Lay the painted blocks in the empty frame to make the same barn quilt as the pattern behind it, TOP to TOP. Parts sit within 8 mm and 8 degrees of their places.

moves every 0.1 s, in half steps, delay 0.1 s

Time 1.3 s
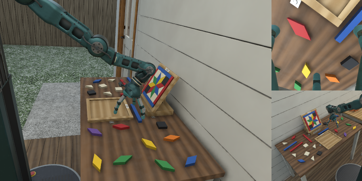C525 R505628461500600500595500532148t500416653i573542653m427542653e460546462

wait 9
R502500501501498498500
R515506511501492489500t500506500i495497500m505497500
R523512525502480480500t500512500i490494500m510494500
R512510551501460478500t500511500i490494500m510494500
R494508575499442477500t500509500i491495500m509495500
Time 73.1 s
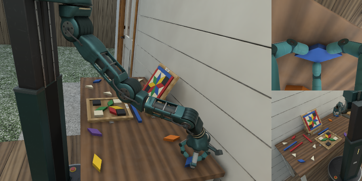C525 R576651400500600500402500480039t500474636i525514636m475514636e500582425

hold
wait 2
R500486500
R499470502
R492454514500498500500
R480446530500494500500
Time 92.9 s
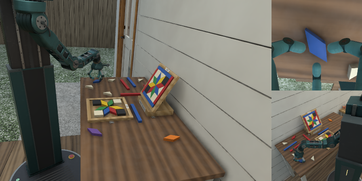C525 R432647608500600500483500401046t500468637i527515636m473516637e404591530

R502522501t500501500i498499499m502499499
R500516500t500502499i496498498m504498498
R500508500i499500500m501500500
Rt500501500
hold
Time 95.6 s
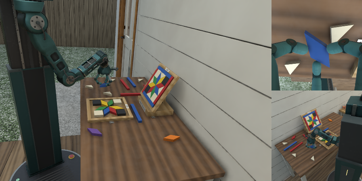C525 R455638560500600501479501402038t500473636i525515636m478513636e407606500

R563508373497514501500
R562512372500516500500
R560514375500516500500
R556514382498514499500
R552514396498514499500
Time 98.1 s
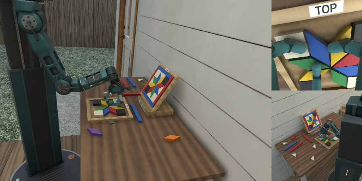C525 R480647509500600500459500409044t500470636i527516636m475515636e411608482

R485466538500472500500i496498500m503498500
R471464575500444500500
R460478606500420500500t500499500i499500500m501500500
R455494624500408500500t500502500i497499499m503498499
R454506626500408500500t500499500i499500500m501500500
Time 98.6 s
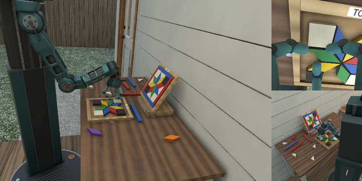C525 R475641524501600500495500400037t500473636i524514636m477513636e414606487

R456516618502414501500t500501499i497498499m503498499
R460522602502426501500t500500501i499500501m499500501
R472520574502446501500t500501500i499499500m501499500
R483514546502466501500t500500501i500500501m499501501
R493506521
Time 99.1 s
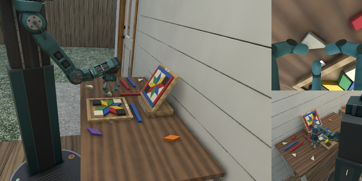C525 R464645551501600500561499421034t500474636i522513636m479512636e420600502

R497502505500496500500
hold
hold
R501512498
R501522498501502503500t500502500i498499500m501499500
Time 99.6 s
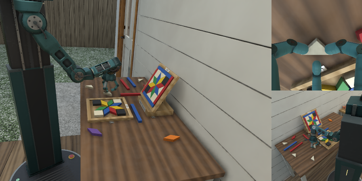C525 R463646554501600500567500425035t500474637i522513637m478513636e421599504

R499524497t500503499i497498499m503498499
R501516498t500502500i499499500m501499500
Rt500502499i498499499m502499499
Rt500500501i501500500m500500501
hold
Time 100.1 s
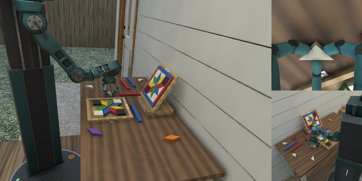C525 R463651554499600500566501425030t500476636i520512636m480512636e421599503

Rt500504500i496498500m504498500
Rt500505500
Rt500505500m505497500
Rt500501499i499499499m502499499
Rt500502497i496498497m504498497
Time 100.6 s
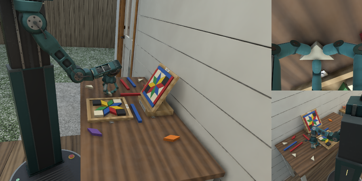C525 R463650554499600500566501425026t500479638i519511637m482511637e421599503

hold
Rt500502498i497498498m503498498
hold
hold
R500488500
R502472501501498498500
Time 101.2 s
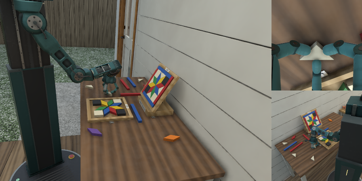C525 R463651554500600500566500425026t500478636i519511637m482511636e421599503

R515452506502494492500i497498498
R534442513504484484500
R569450524505462471500
R598466533507438460500
R604478539506420457500
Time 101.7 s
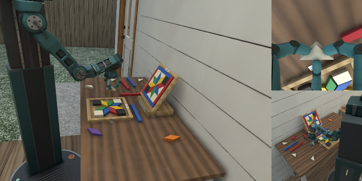C525 R471640556511599504575494435026t500478636i519511637m482511636e425595506

R593480539505410459500
R570480538503404463500
R551482536503402467500
R529486530505400471500
R514488524506400473500
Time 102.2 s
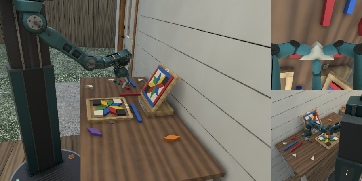C525 R494634567532591527593465506026t500478636i519511637m482511636e437581514

R498492515506400473500
R486492508504400472500
R469500494502402471500
R459502483501402470500
R447508463496402470500
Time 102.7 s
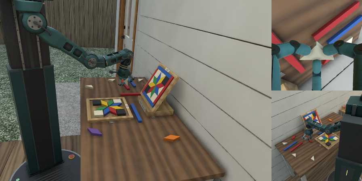C525 R492632571515582554544445571026t500478636i519511637m482511636e437581514

R437512445491402472500i496498497
R428518424484406475500
R426522412481410477500
R438522407478416474500
R458520409477420468500
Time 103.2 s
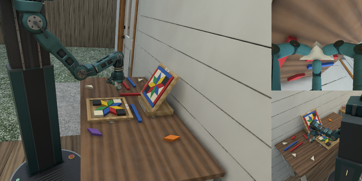C525 R473637552487588545456454577026t500478636i519511636m482511636e420600503

R480516410473420459500
R493512408468422454500
R486512404463434465500
R475516407461450480500
R473516430470468492500
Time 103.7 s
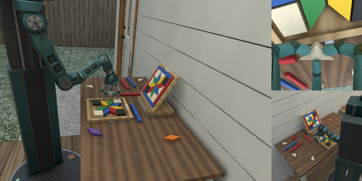C525 R469640529498599516409491541026t500478636i519511636m482511636e405609493

R481512457480482498500
R490506481
hold
hold
R500500500
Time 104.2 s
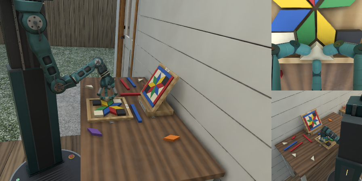C525 R465643518500600500404500527026t500478636i519511636m482511636e398611488

R500500500498500499500
R500502500
R501506503
R499516502
R499522502500498500500t500501500i497498498m503498499
R500520500i499499500m501499500
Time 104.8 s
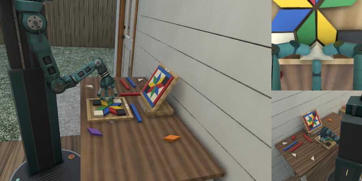C525 R465644518500600500404500527026t500478636i519511636m482511636e398611488

R500514500t500499500i501500500m499500500
Ri502501500
R500502500t500497500m498501500
Rt500497500i503502500m497502500
Rt500496500
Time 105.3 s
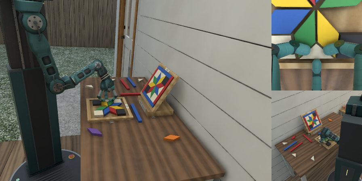C525 R465647519500600500403500526029t500477636i520511636m481511637e397611487

hold
Rt500497500
R501496498500502500500
R509476489500508500500
R522454473500518500500t500501501
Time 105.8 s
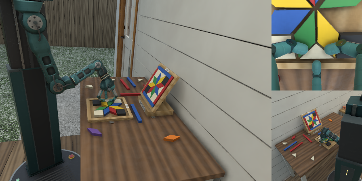C525 R465646518500600500404500528035t500473636i522513636m478512637e398611487

R544440447500536500500m499500500
R561436425500550500500
R572440410500556500500t500501500
R576446407500558500500
R577454406498558499500
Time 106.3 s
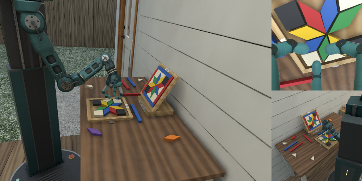C525 R479632501500600500421500561035t500474637i522513636m478513637e410608489

R577460406497558501500
R573470408497554501500
R567476419498546499500
R549486438498532499500
R529492461500520500500
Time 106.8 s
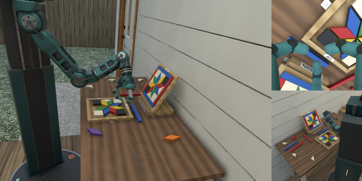C525 R498623478500600500457500590034t500474637i522513636m478513637e431597485

R512496484501510498500
hold
R500500500498500499500
hold
hold
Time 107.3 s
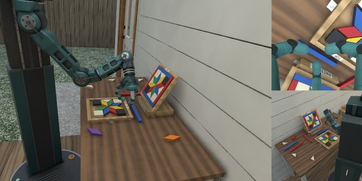C525 R500623474500600500463500593034t500474637i522513636m478513637e435594483

hold
B494500507
B485500519
R497498505 B473499534
B462498547
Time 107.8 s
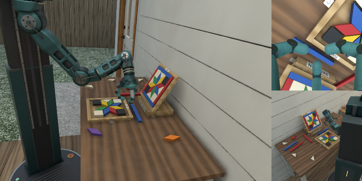C525 R499623481500600500460500592034t500474637i522513636m478513637e433594487

B453498557
R496496507 B446497565
B441496573
B437495578
B436495578
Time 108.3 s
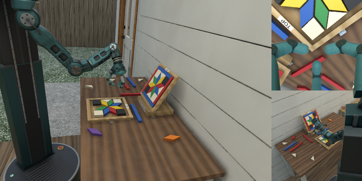C525 R478623531500600500440500580034t500474637i522513636m478513637e415594518

B436495576
R498500499 B440496571
B445497565
B453497557
B461498548
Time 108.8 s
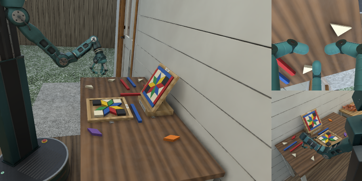C525 R440622579501600499421501562034t500474637i522513636m478513637e383594551

B471498535
R505500496 B482499520
B494499509
B505499504
B516499509
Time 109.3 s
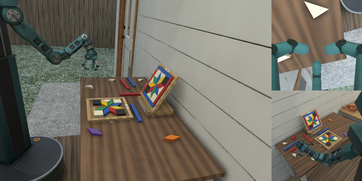C525 R425622593501600499416501554034t500474637i522513636m478513637e367594562

B526500517
B535500525
B543501529
B552501532
B559502536
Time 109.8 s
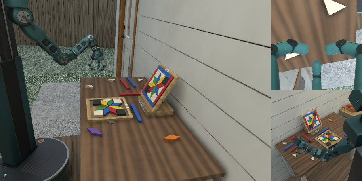C525 R437622596501600500413501549034t500474637i522513636m478513637e379594562

B564502539
B567503541
B570503541
B571503541
B570503540
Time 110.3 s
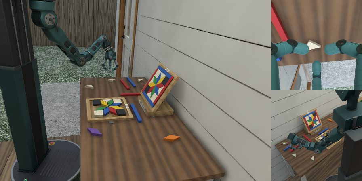C525 R461622606500600500407501537034t500474637i522513636m478513637e407594564

B568503539
B564503536
R497500501 B559502532
B552502528
B545502524
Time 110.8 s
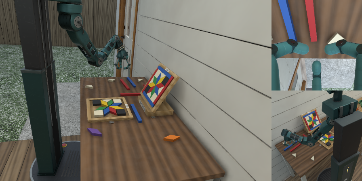C525 R483623619500600500403500524034t500474637i522513636m478513637e436594571

B536501520
B526501512
R497498498 B516501507
hold
hold
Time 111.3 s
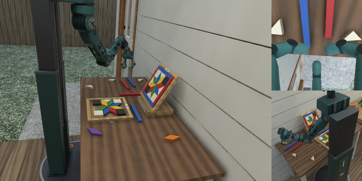C525 R493623626500600500402500518034t500474637i522513636m478513637e450594575

hold
hold
hold
B500500500
R500506500
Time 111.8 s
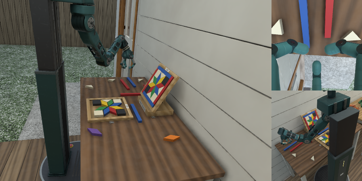C525 R492623625500600500402500518034t500474637i522513636m478513637e450594575

R498518499e500518500
R498534499e500536500
R500548500e500546500
R502552501e499546497
R500548500e499544497
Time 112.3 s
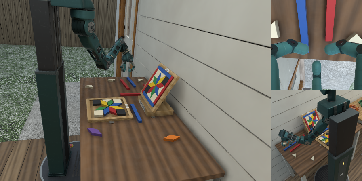C525 R492632625500600500402500519034t500474637i522513636m478513637e450603575

R500542500e500542500
R500540500e500542500
R500534500e501540503
R500520500e502530504
hold
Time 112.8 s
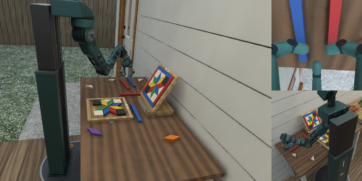C525 R492642625500600500402501518034t500474637i522513636m478513637e450613575

hold
hold
hold
R509496500t500499500i501501501m499500500
R517488503500502500500t500493500i506504501m494503500
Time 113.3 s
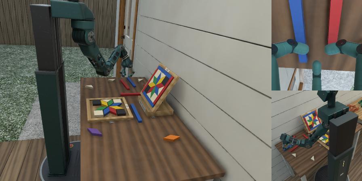C525 R492641625500600500402501518034t500474637i522513636m478513637e450613575

R530482508500506500500t500490505i511506508m490506507
R538480510500508500500t500486512i512507512m488507512
R536486509t500491511i509505511m491505511
R525494505500502500500
R511498501500502500500
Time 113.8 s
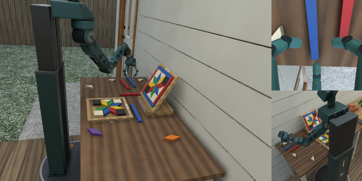C525 R500638627500600500403500523065t500460648i536521648m464521648e455609579

R502498501t500498501
Rt500499499
R500500500t500499500
B501500501
B505500510
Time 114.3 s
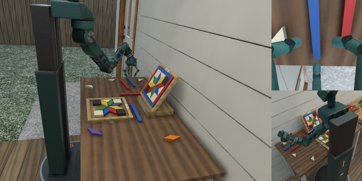C525 R501637628500600500403500523066t500459649i536521649m464521649e455608579

B512500524
R501500503 B517500533
B515500527
R502502501 B507500513
R499500497
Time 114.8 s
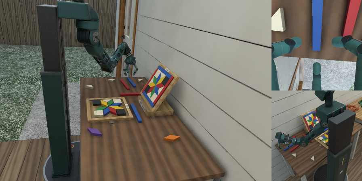C525 R499638636500600499401500515067t500458650i536521649m464521649e457608584

hold
hold
hold
hold
hold
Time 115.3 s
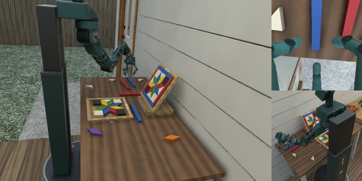C525 R498637636500600500401500516067t500458650i536521649m464521649e457608584

hold
R513494501501506503500
R534492505503514506500
R569494512507526516500
R594500517509534521500
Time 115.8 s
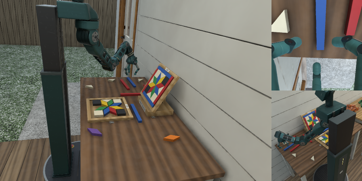C525 R502637636497600501403497522067t500458650i536521649m464521649e459606585

R601508516509536521500
R589518514508532518500
R564520509505524515500
R540514507504516509500
R520508505
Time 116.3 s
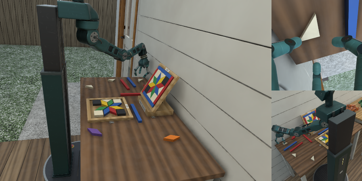C525 R524640640481598510414479547067t500458650i536521650m464521649e479586590

hold
R500502500500500500500
hold
hold
R502510504
R504522505
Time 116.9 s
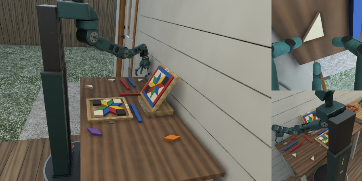C525 R525641640480597511415478548067t500458650i536521650m464521649e481581591

R502524504
R500522500
R500516500
R499512502
R495504504
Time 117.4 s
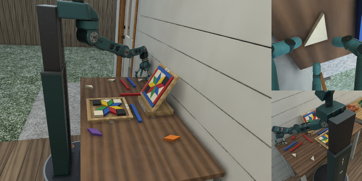C525 R526646641480597511415478548067t500458650i536521650m464521649e482578592

R490502506
R486502508
R486500508
R490500506
R496498502
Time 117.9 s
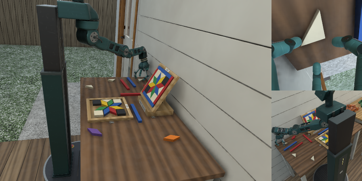C525 R523647643481597511415478548067t500458650i536521650m464521649e480579592

R501488498
R504476498t500502497i498499496m502499496
R502472497t500506492i493496489m507496489
R499472497501500498500t500511488i490494488m510494488
R499484490497496494500t500511490i491495491m510495491
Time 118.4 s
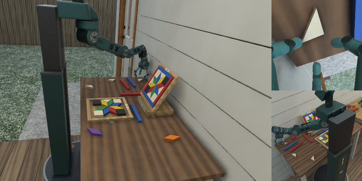C525 R523643643481597511415478548060t500461646i533519645m467519645e480580592

R499498481494490487500i497498496m503498496
R498518467490482478500t500504498i498499499m502499499
R499534458488476472500t500502500i497498500m502499500
R498532464490480478500t500499503i498499500m502499500
R499520478492488486500t500495503i495497498m505497498
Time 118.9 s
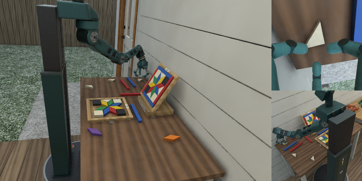C525 R523644636494600504408493539039t500473637i524514637m476514636e473594587

R500510491t500502499i499499500m501499500
hold
hold
Rt500501499
R500498500
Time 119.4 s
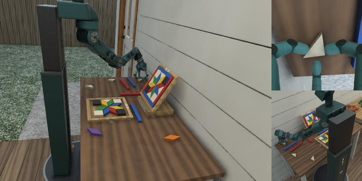C525 R524647633500600500406500534034t500474637i522513636m478513636e471599585

R500492500
R500486500
R500492500
R498502499
R498506499
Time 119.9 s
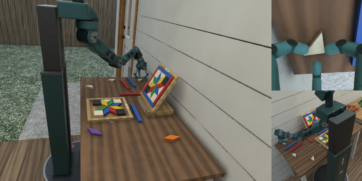C525 R524645634500600500406500534034t500474636i522513636m478513636e471599585

hold
hold
hold
R499504502500510500500
R497510505500520500500
R497514505500516500500
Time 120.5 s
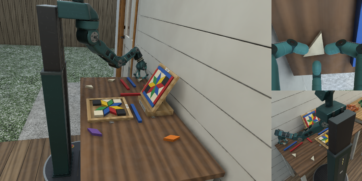C525 R523646634500600500407500536034t500474636i522513636m478513636e471598586

R498516503t500502500i499499500m502499500
R500516500t500502499i497499499m502499499
R500514500t500502500i499499500m501499500
R500508500t500501500i498499499m502499499
Ri500500501m500500501
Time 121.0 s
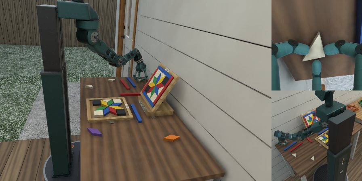C525 R523650634500600500410500543031t500476636i520512636m479512636e471597587

R500500500
Rt500504501i496498501m504498501
Rt500504500
Rt500504500i495497499m505497499
Rt500500499i498499498m501499499
Rt500502498i495497496m504498496
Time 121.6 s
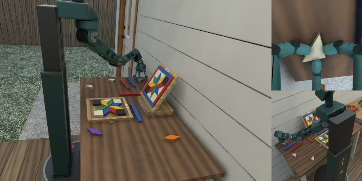C525 R523650634500600500410500543026t500479637i518511638m482511638e471597587

hold
Rm504498497
Rm504498498
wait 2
R500496500
R500482500e500484500
